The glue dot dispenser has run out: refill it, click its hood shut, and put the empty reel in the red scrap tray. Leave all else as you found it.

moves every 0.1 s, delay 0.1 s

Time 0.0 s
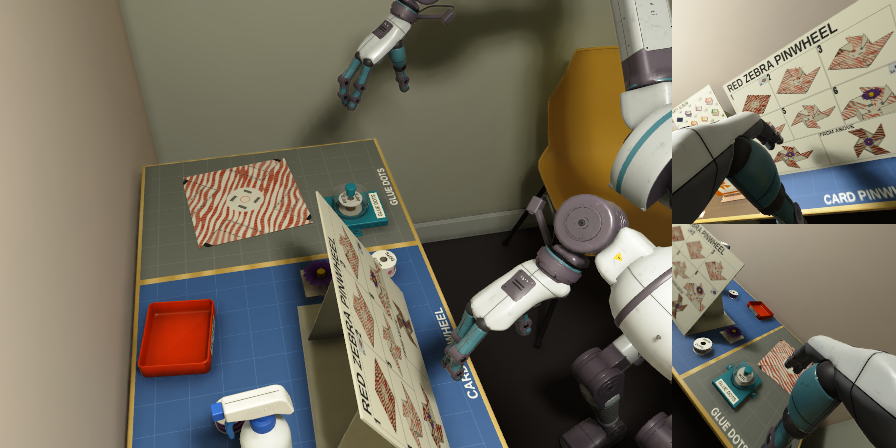C542 R525678558500600499413500451119t521486652i530630654m506630655e655604599 L563696400500600500588500548119t522514652i530370654m506370654e656663322

hold
R500498500e500495497 L500498500e498504500
R501493500e501483490 L500493500e495511501
R501486500e501472485 L501486500e493512503
R501480500e501467485 L501481500e493507505
R501476500e501465485 L500476500e493503506
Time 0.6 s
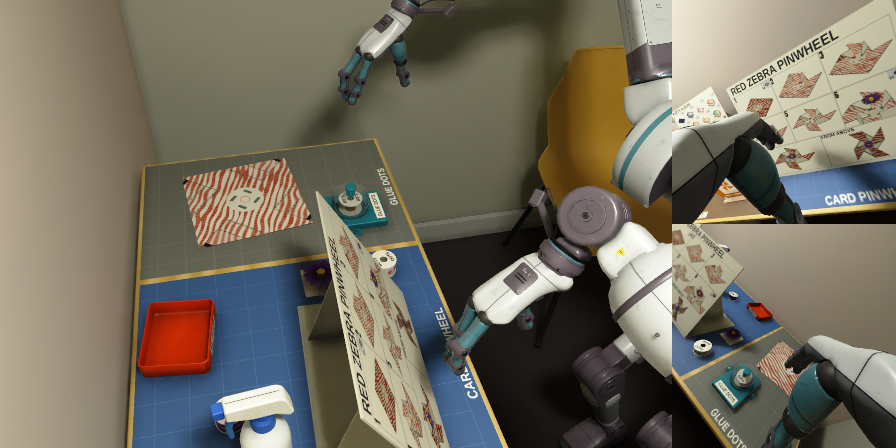C542 R525670558500600500413500451119t521486652i530630654m506630655e655593594 L563689400500600500588500548119t522514652i530370654m506370654e654667324

R500474500e501466485 L500473500e494499506
R499476500e500470488 L500477501e496496506
R500479500e500473492 L500480501e497494505
R500480501500500501500e500474493 L500480500499500501500e498492505
R500480500e500474493 L500480500e498491504
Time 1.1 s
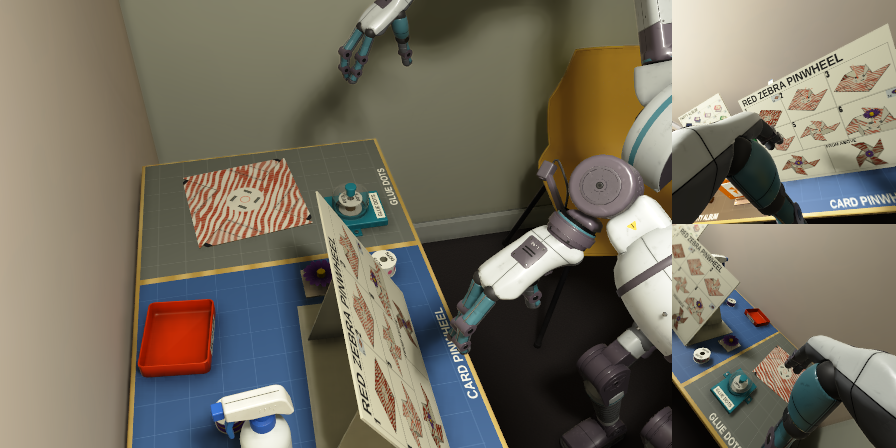C542 R525659558499600500413499451119t521486652i530630654m506630655e656577588 L563677400499600500588501548119t522514652i530370654m506370654e652664326

R500480500e499474493 L500479500500500500500e498491505
R500477500e499474493 L500478500e497490506
R500478500e499475494 L500479500e497490505
R500480500e499478497 L500480500e498490505
R500481500e499480499 L500480500e498490505
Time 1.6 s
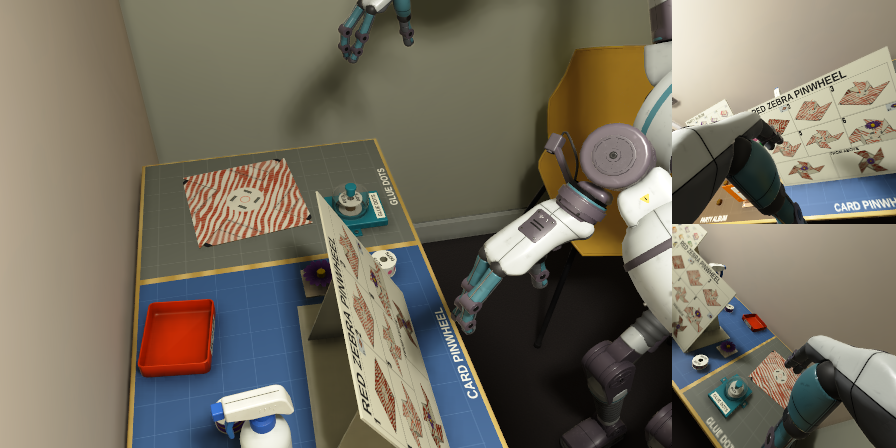C542 R525646558499600499413499451119t521486652i530630654m506630655e656563584 L563664400499600500588501548119t522514652i530370654m506370654e650659329

R500480500e499480500 L500480500e498491506
R500479500e499479500 L500480500e497492507
R499480500e498478500 L499482500e497495508
R499485499e496478500 L499486500e498497508
R499492499500500499500e496483501 L499492500e498502508
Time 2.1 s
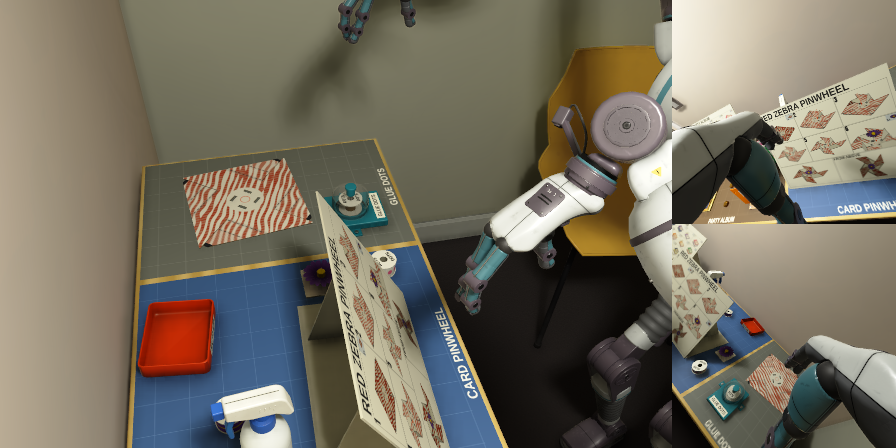C542 R525637558499600499413499451119t521486652i530630654m506630655e655552584 L563655400499600500588501548119t522514652i530370654m506370654e649656333

Re496493500 L499499500500500499500e497509507
R499501500 L499503500e497509504
hold
hold
hold
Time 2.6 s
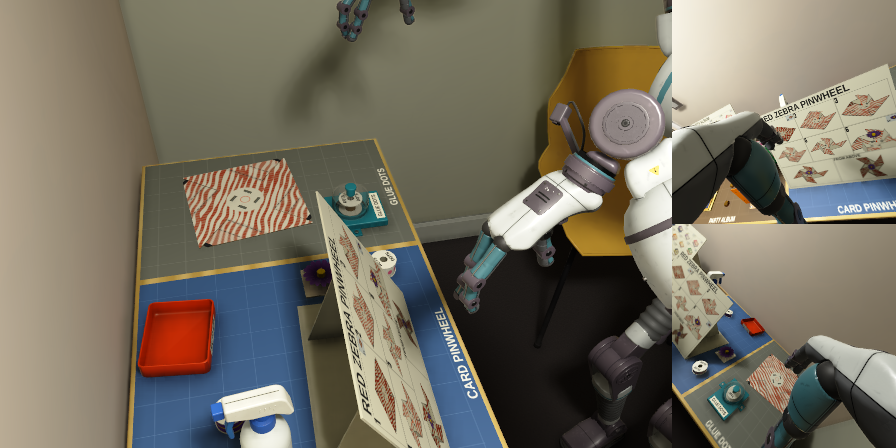C542 R525637558500600500413500451119t521486652i530630654m506630655e654550584 L563655400500600500588500548119t522514652i530370654m506370654e648658335

hold
B505496500
L500499500 B513489500
B522481500
B529474500
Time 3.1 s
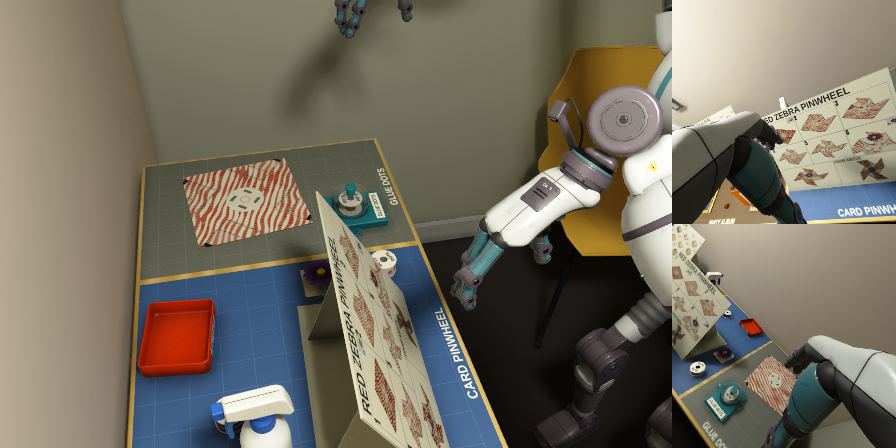C542 R520635559499600500413499451119t521486652i530630654m506630655e648550586 L558654401499600500588501548119t522514652i530370654m506370654e642658336

B534470500
B536468499
B535469499
B532472500
B526478500
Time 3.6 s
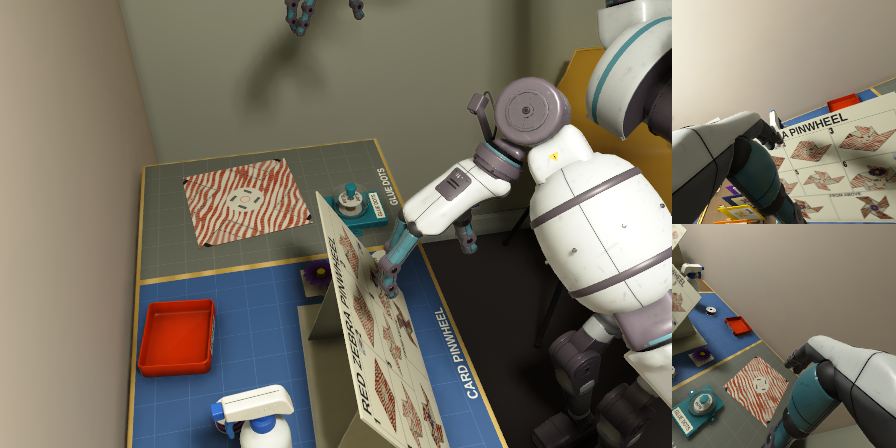C542 R494637565500600499413500451119t521486652i530630654m506630655e623550591 L532655407500600500588500548119t522514652i530370654m506370654e617658341

B518484500
B509492500
hold
hold
hold
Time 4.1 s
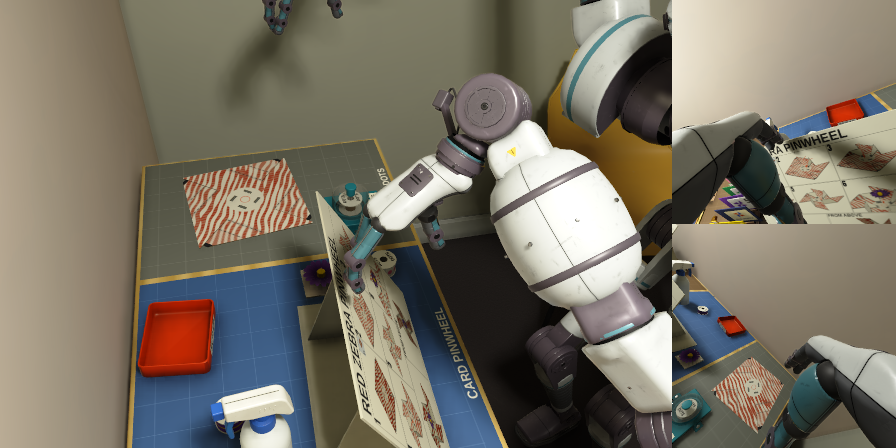C542 R488636566500600499413500451119t521486652i530630654m506630655e617550592 L526655408500600500588500548119t522514652i530370654m506370654e611658343

hold
hold
hold
hold
hold
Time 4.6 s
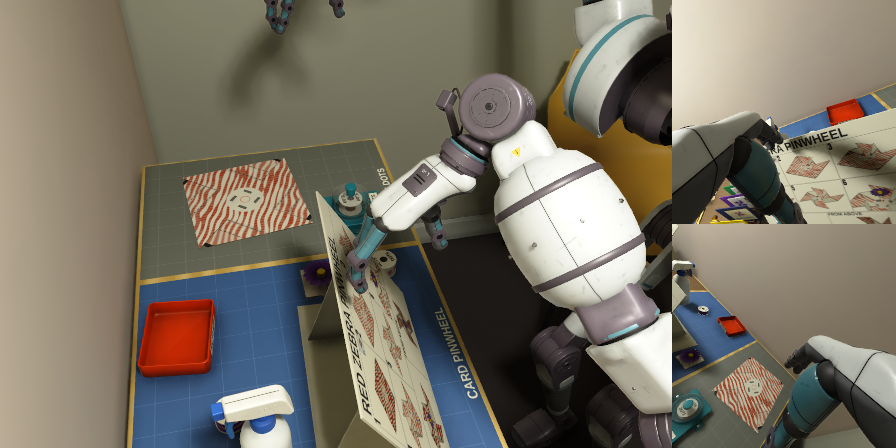C542 R488637566500600499413500451119t521486652i530630654m506630655e617550592 L526655408500600500588500548119t522514652i530370654m506370654e611658343

hold
hold
Re501505507
Re502512517
Re502517523
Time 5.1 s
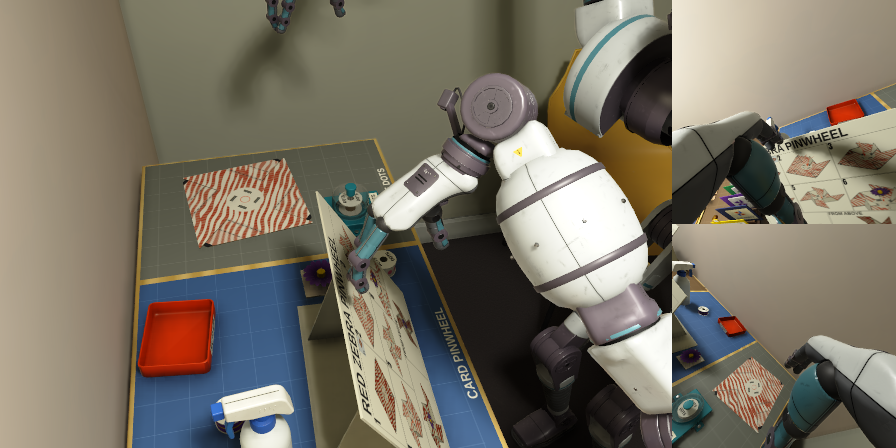C542 R488636566500600500413500451119t521486652i530630654m506630655e617552596 L526655408500600500588500548119t522514652i530370654m506370654e611658343

Re502520525
Re501522525
Re500523525
Re500519519
hold
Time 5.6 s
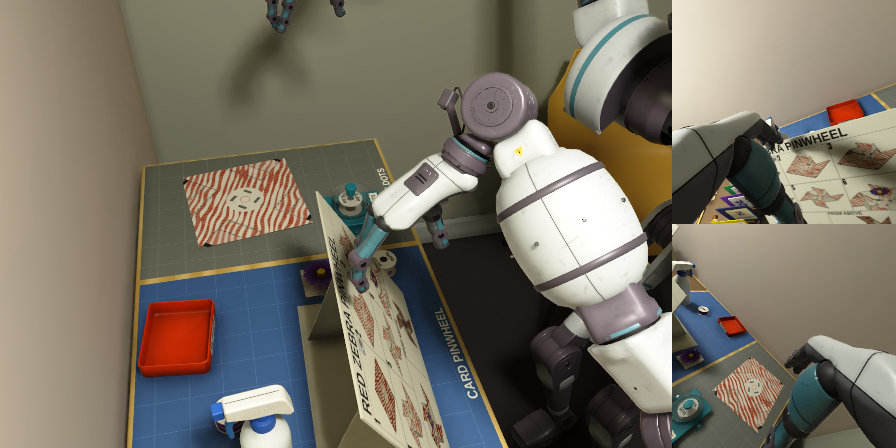C542 R488636566500600499413500451119t521486652i530630654m506630655e618563608 L526655408500600500588500548119t522514652i530370654m506370654e611658343

R500501500
hold
hold
hold
L501504509500502500500t500497501i500503501m500503500e502493497
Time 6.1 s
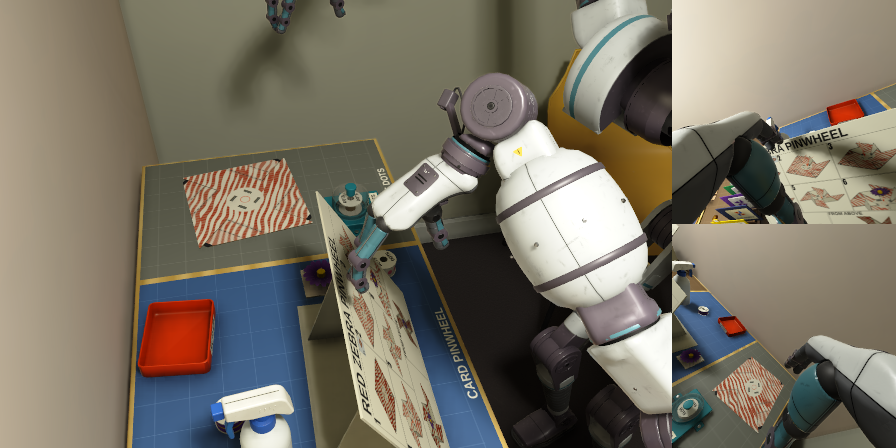C542 R488636566500600500413500451119t521486652i530630654m506630655e618564609 L526655408500600500588500548119t522514652i530370654m506370654e611658343

L503508519500505500500t500494501i500506501m500507500e503486496
L506512530500508500500t500491501i500509501m500510500e504478494
L508516539500511500500t500490500i500510500m500511500e504470494
L509519544500512500500t500490500i500510500m500511500e500470499
L509520546501513500500t499489500i500510500m500510500e494485506
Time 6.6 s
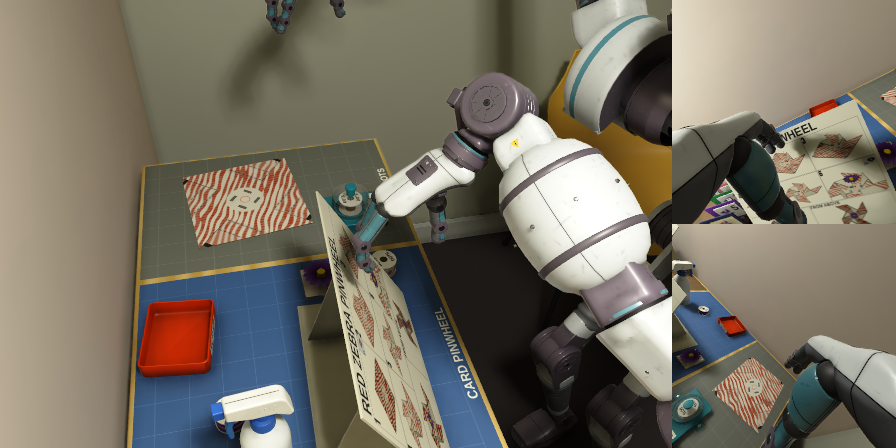C542 R488636566500600500413500451119t521486652i530630654m506630655e618564609 L529663428500600499595501531094t522499653i530385655m506385654e612645341

L509521547501514500500t500489500i500510500m500510500e488503511
L509521547501514500500t500489500i500511500m500511500e485511514
L509522547501513500500t500489500i500511500m500511500
L509521547501513500500t500489500i500511500m500511500
L508521547501513500500t500490500i500511500m500511500
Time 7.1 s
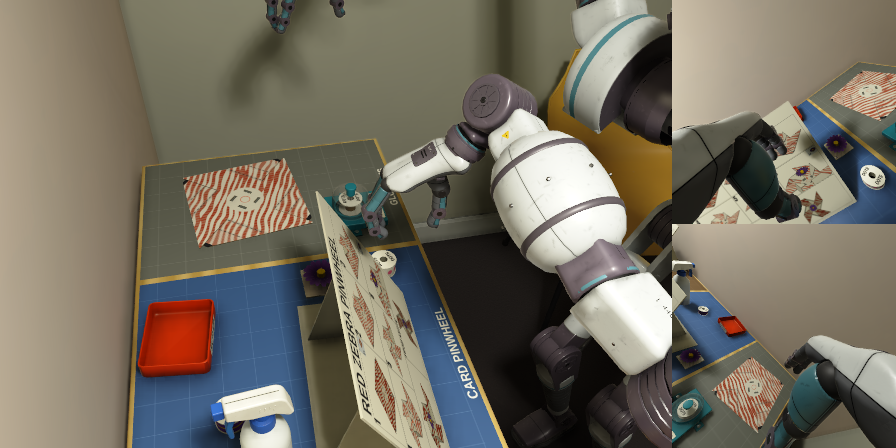C542 R488637566500600500413500451119t521486652i530630654m506630655e618563609 L534675453500600499600500506060t521482653i530403655m506402654e603650350

L506521547501513500500t500491500i500511500m500511500
L502521547501513500500t500491500i500505500m500505500e482511523
L499521546500514500500t500498500i500505500m500505500e482510525
L495522546500514500500t500498500e482512526
L491523546501513500500t500501500i500502500m500501500e482514528
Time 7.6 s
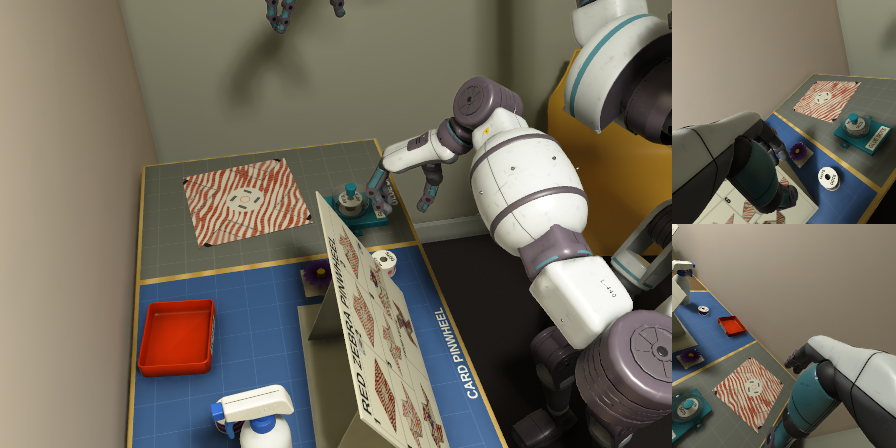C542 R488636566500600500413500451119t521486652i530630654m506630655e618563609 L534685476500600499599500483043t521475653i530412655m506412654e592656363

L487522544501513500500t500493499i500505499m500502499e483514529
L484522543501513500500t500499500i500500499m500501500e484512531
L481522543501513500500t500499500i500501500
L480522542501513500500t500500501i500498500
L480522542501513501500t500499500e487509531
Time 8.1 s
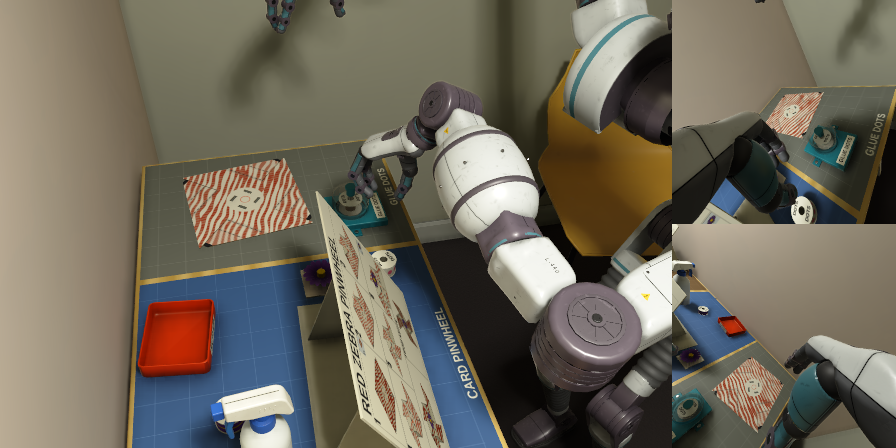C542 R488637566500600500413500451119t521486652i530630654m506630655e618563609 L524699503501600499590499457038t521472653i530414654m506413654e583663381

L479521542501513501500i500499500e486487529
L480521541501513501500e486471528
L480519539501512501500e488481530
L483517534501510501500e491500529
L486515527501508500500e494509524
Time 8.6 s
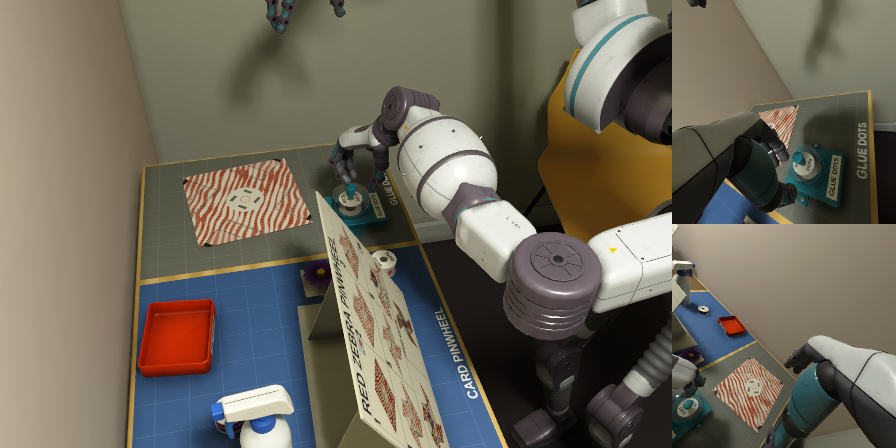C542 R488637566500600500413500451119t521486652i530630654m506630655e618563609 L514709524500600499579499438038t522471653i530413654m506413654e576656398

L489510518501506500500e496508517
L493506512501504501500e498505511
L496503506
hold
hold
